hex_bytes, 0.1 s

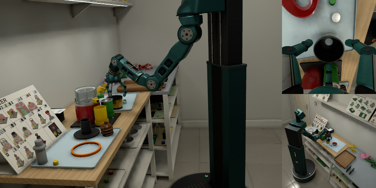R -207 454 1681, 0 100 0, 69 0 -72, 99, tips 0 -58 152, 50 29 152, -50 29 152. Base. Camera 1320, -2 26 96, 100 9 0

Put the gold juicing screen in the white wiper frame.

80080080080080080060280084F8037BD7D58008437D5800800800800
